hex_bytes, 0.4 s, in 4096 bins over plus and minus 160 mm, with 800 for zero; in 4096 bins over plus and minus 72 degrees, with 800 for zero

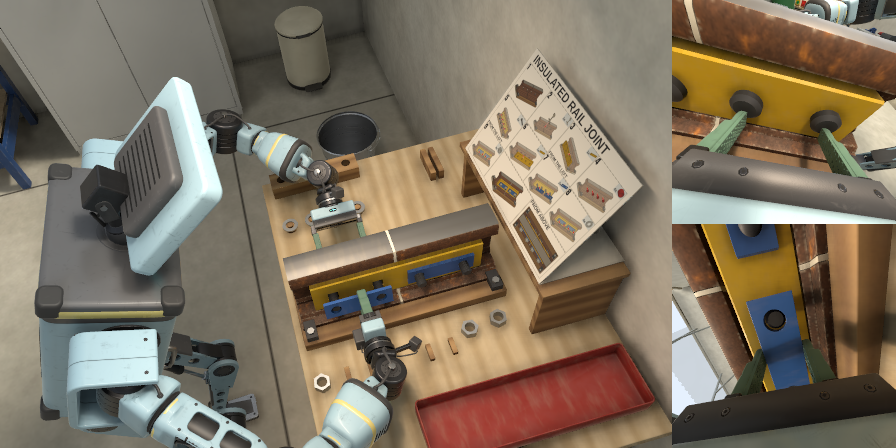R -78 1212 682, -23 15 96, 3 99 -15, 50. L -124 1219 833, 21 42 -88, -97 -1 -24, 100. Base. Camera 1316, -9 79 60, 99 12 0

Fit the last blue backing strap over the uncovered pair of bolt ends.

80180285E8387FF807AF4800800800800800800187800800800
